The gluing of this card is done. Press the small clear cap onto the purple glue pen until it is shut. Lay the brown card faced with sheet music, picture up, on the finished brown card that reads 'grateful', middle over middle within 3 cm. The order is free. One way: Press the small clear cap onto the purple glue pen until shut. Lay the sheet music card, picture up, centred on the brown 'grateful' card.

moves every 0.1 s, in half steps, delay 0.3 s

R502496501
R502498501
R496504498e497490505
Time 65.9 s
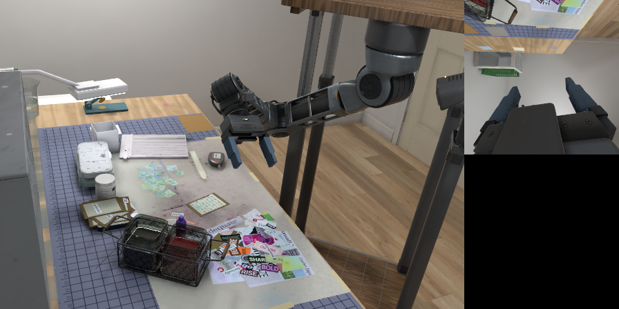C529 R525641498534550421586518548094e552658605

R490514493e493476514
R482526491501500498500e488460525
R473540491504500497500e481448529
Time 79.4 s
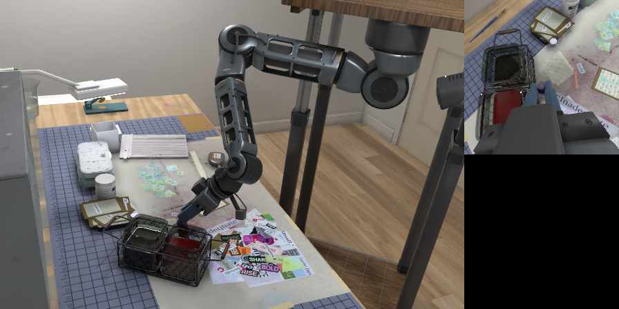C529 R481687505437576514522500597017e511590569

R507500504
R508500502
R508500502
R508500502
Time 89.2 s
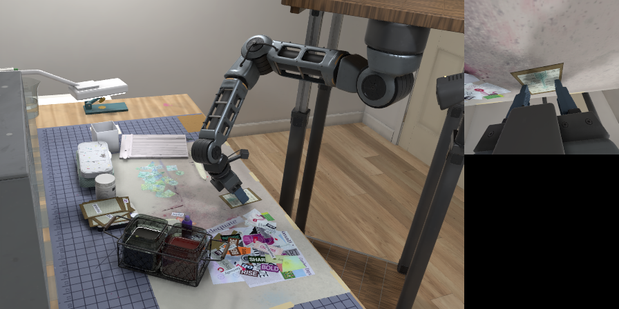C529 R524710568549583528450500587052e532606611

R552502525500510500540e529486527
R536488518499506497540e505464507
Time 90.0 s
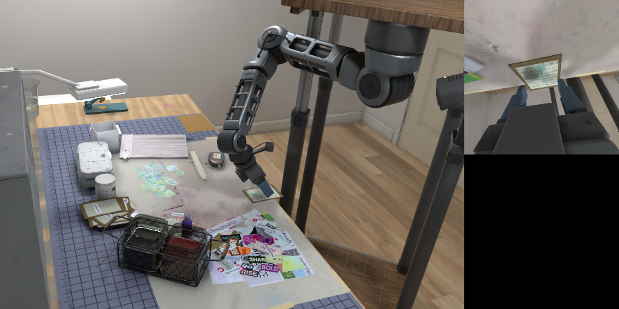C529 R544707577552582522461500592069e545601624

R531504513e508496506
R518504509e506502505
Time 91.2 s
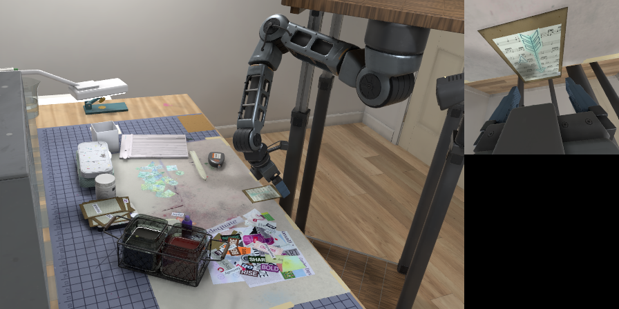C529 R555708582553582522461500592094e545593624

R500510504496496507500e495490496
R499512502497498505500e500506500
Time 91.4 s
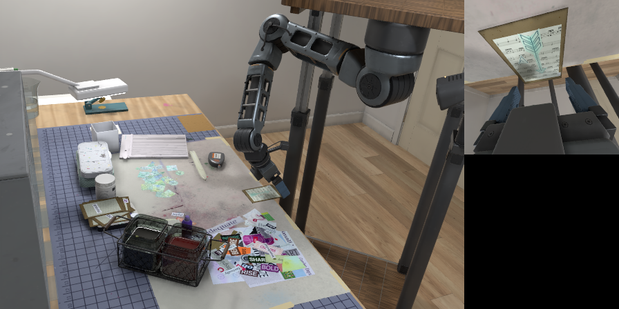C529 R555708582551583522461500592094e545592624

R499514502499500502497e505518507
R502510501e505516507
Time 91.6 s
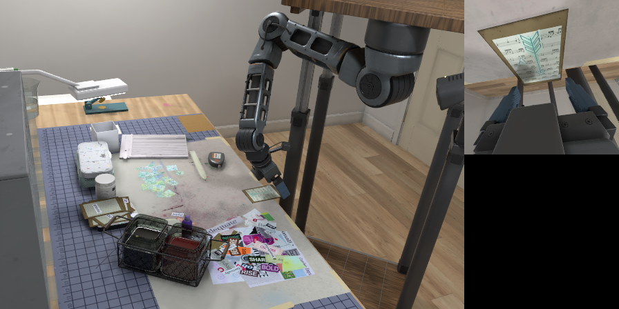C529 R554710582548585521459500591094e544590623

Re503508504
hold
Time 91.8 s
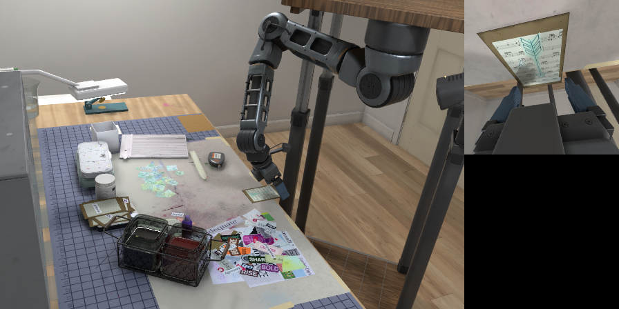C529 R554711582547586521459500591088e544591623

R502498501501498503497
R502498501
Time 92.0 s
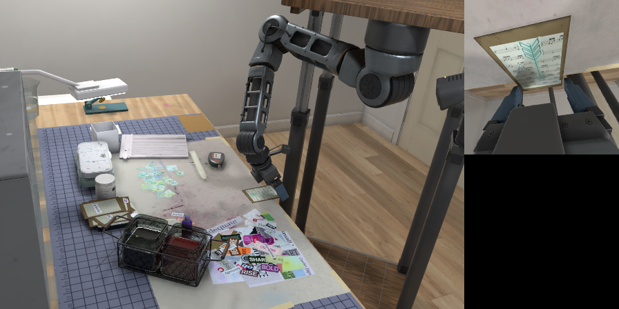C529 R554712582547586521459500591088e545593624

R502496501500500500497
hold
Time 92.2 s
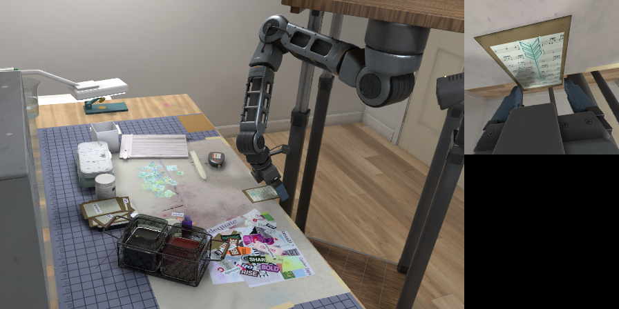C529 R554712582547586521459500591085e545593624

R502498501500500500497
R502498501500500500500
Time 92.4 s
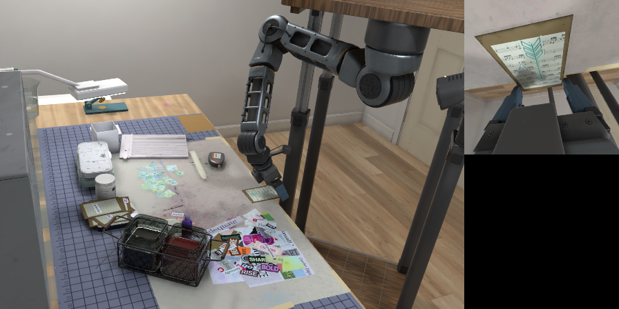C529 R554712582546586522458500591082e545593624

R502498501500500500497
hold
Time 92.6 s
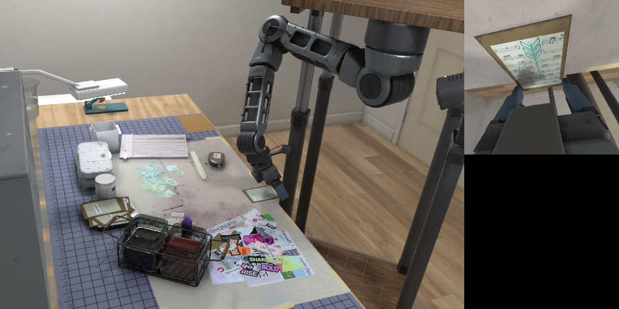C529 R554712582547586521459500591079e545593624

hold
hold
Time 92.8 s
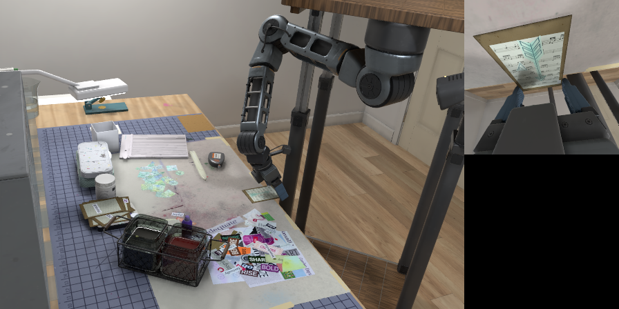C529 R554712582547586521459500591079e545593624

R496476498
R487454496500496500500
R466446492500484500500e501474498
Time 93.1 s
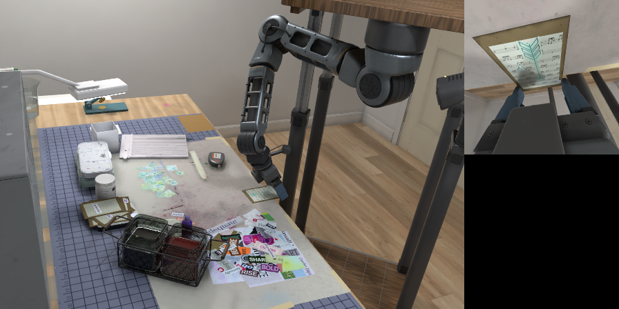C529 R554712582547586521459500591078e545593624

R445448484500470500500e500504500
R420450477500456500500e494528499
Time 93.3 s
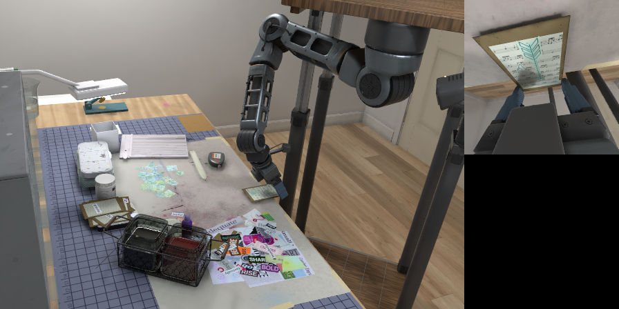C529 R554709582547586522458500591078e545592624

R400450473500444500500e469514476
R390450471500438500500
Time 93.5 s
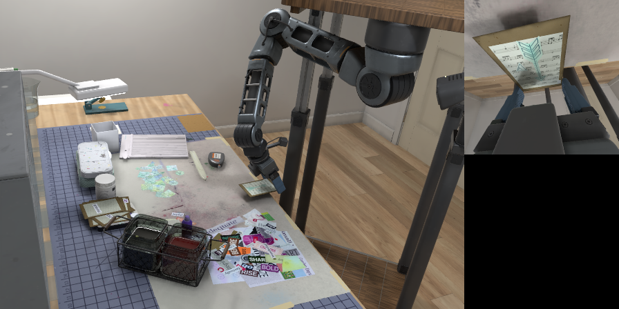C529 R549704581545586525452500588078e545588623

R384450468500436500500
R387456467500436500500
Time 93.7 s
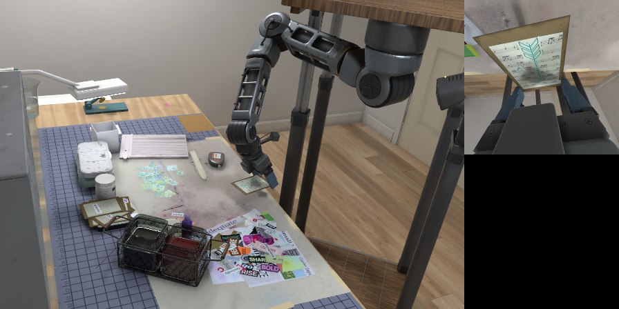C529 R540699578540586532437500578078e544591623

R389460468499434502500
R393466468499434502500
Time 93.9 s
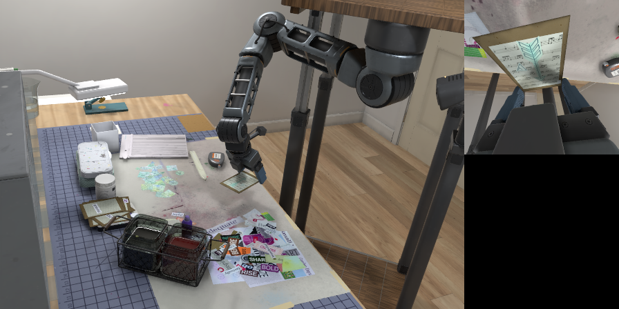C529 R528694575532586541421500562078e539590618

R396470467499434502500e469470449
R398476468500434500500
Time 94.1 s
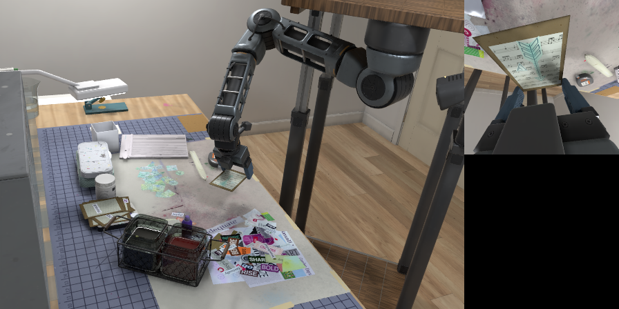C529 R516689571522586547409500542078e533586611

R398480468500434500500
R400484467499434502500e487502480
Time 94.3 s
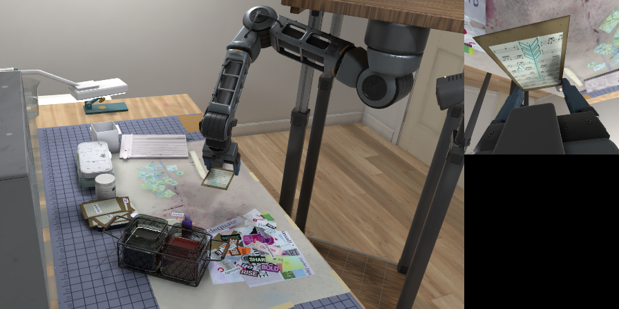C529 R505686568510586550402500519078e529584606

R401488465499432502500e492518494
R403492466499432502500
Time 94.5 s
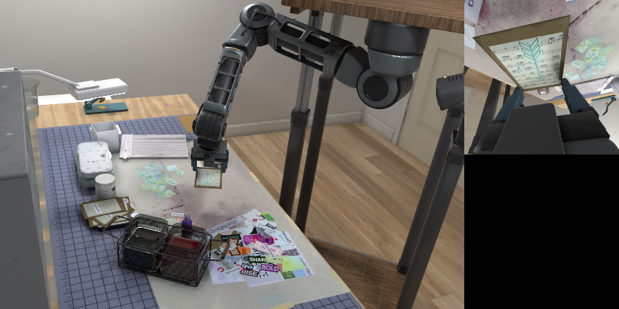C529 R494684564498586551400500494078e526581600

R402494463499434502500
R403496462497434501500
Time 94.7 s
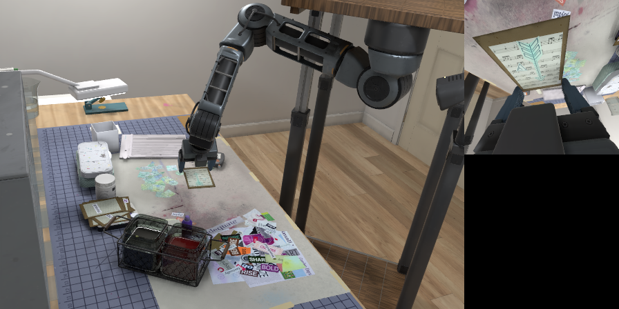C529 R483682560485586549404500471078e525581598

R403500462498434499500
R405502462497432501500e493504488
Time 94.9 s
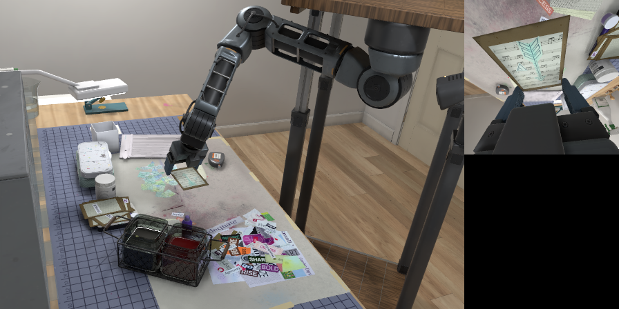C529 R472682557473586544414500448078e524582597

R406504461497432501500e491510487
R406502461499434502500e492516489
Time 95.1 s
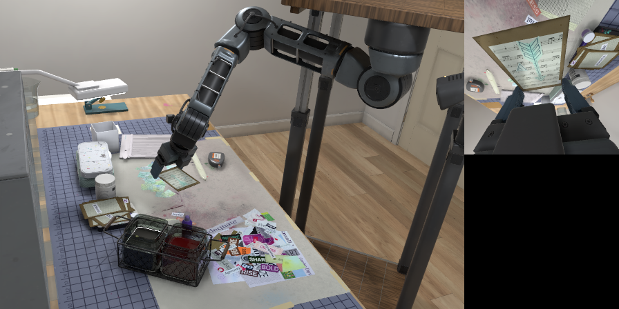C529 R462682552464586537429500430078e523583595

R408504460497434501500e489520486
R408506460497432501500
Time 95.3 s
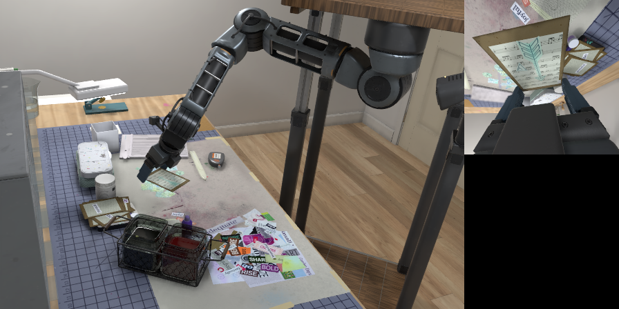C529 R452682548456586527448500414078e522583594

R410508461497434501500
R416516463498444504500
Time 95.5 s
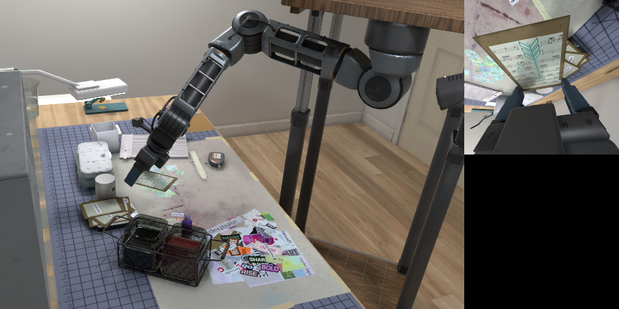C529 R441683544451586516470501405078e521585592

R421524466497456505500
R432536471496472507500
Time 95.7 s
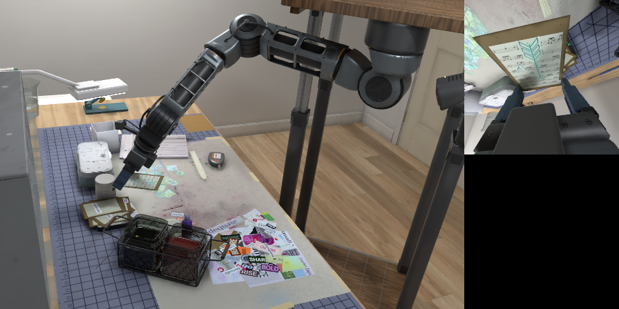C529 R431684539449586504494501400078e519587590

R443544476496486509500
R453550482497496512500
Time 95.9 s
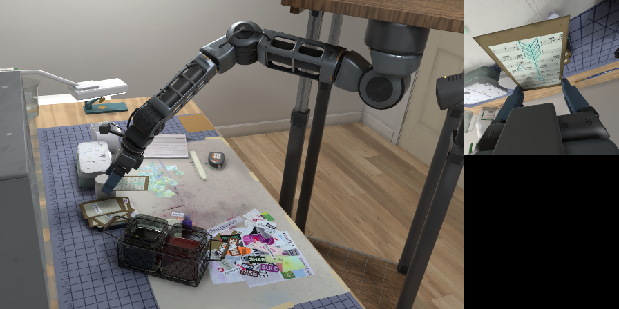C529 R422686535448585494513501401078e517591587

R460552487497500512500
R475548492
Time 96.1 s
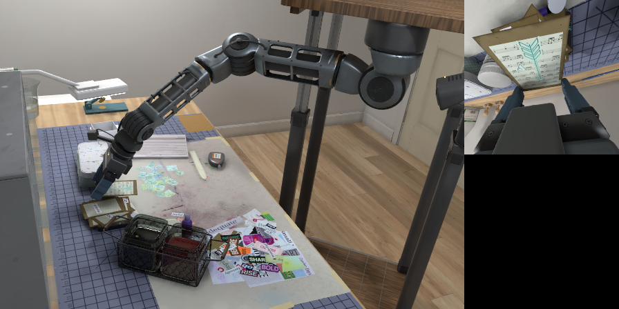C529 R415690532447584488522500402078e515599583

R488542497e496538471
R497532501
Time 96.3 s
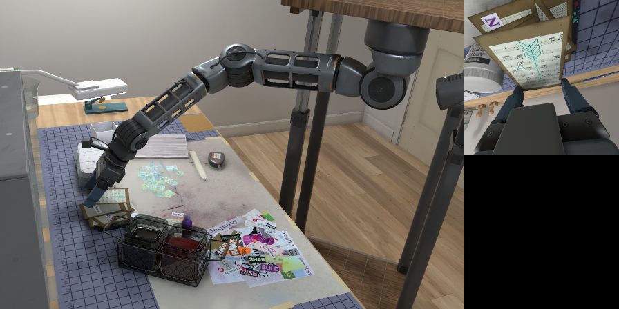C529 R410695530444582487523501403078e514606578

R500522500
R504512502
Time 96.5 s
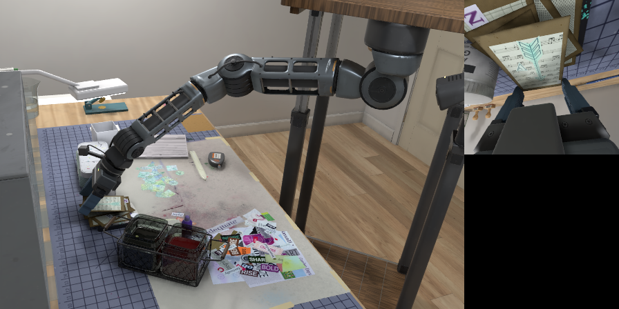C529 R408700530442581487523500403078e513612575

hold
hold
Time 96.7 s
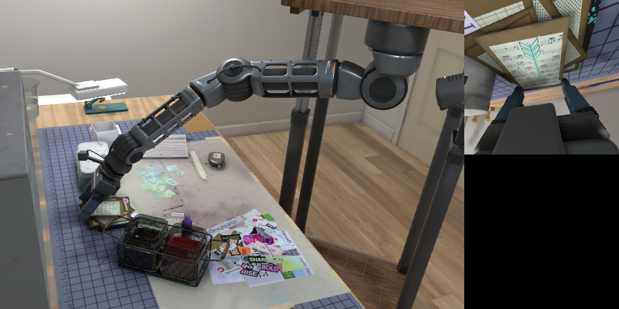C529 R407704529442581486523500403078e513614572

R504500502500500500507
hold
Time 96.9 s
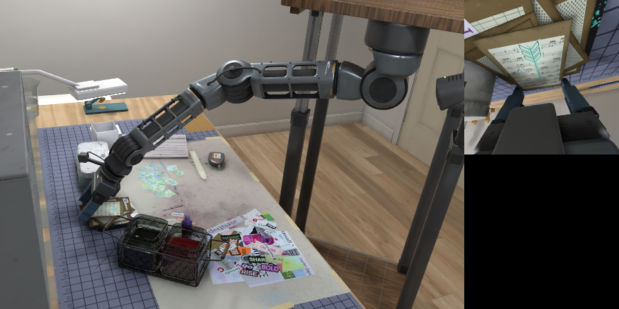C529 R407705530442580487523500403078e513616572

hold
hold
hold
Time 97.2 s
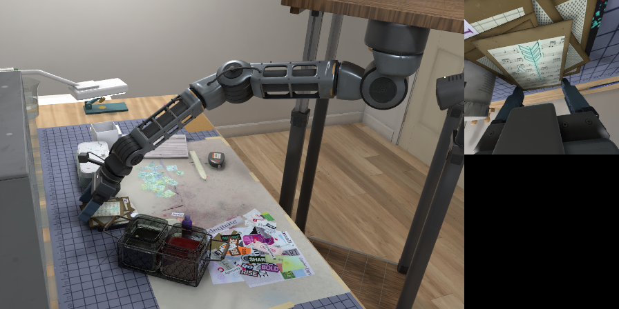C529 R407705530442580487523501403078e513616572

hold
R502482501
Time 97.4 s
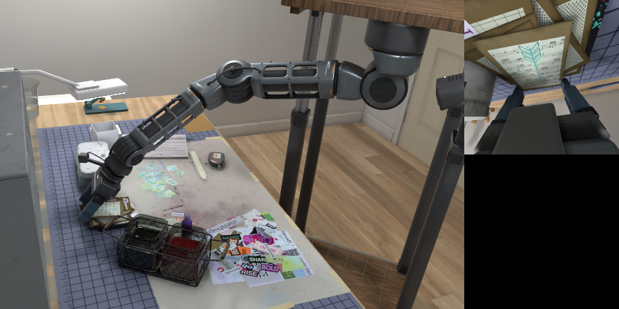C529 R407705530442580487523501403078e513616572

R502462501
R505440503
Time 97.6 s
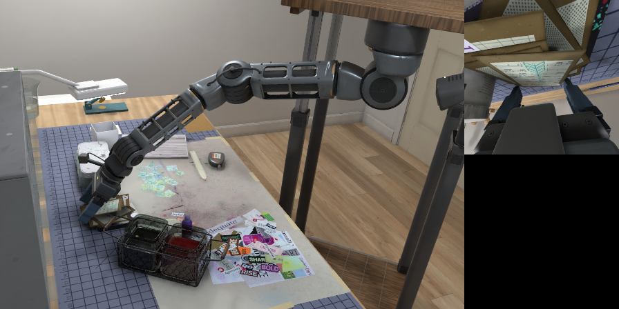C529 R407705530442581487523501403085e513616572

R514432503
R528426502e508430537
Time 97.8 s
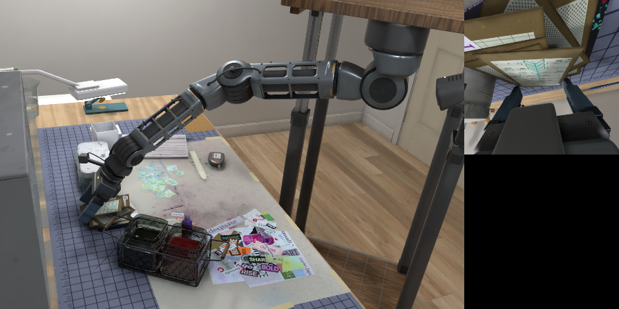C529 R407704529442581487523500403085e513615572

R545426504e513424546
R549434504e517430544
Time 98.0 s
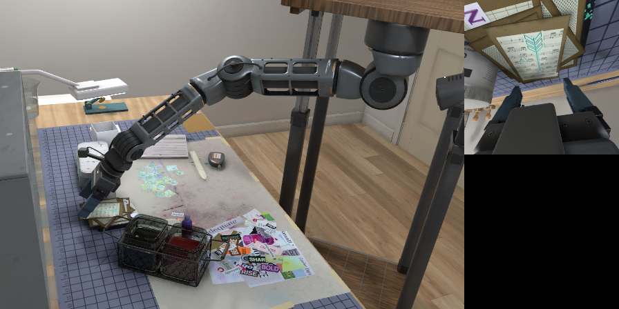C529 R407699530442580487523500403085e513611574

R542450505e516446535
R530470503
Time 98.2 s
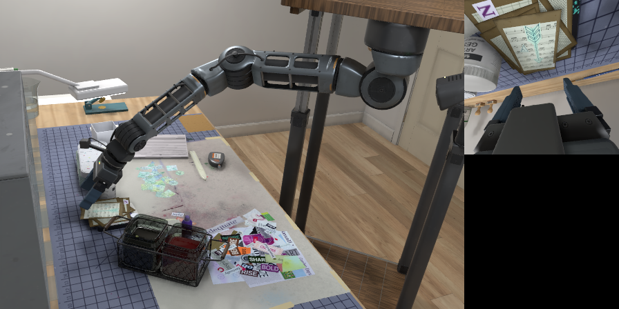C529 R410692530442580487523500403085e514605578

hold
hold
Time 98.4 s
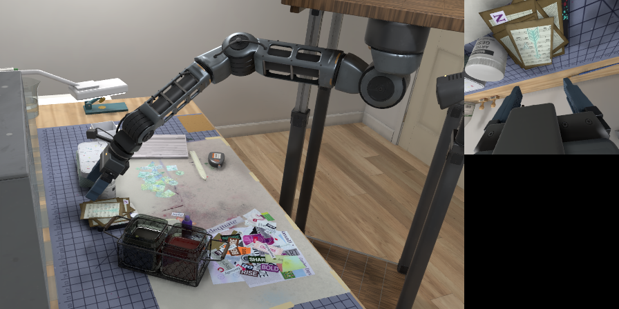C529 R415685530442580487523500403085e515597583

hold
hold
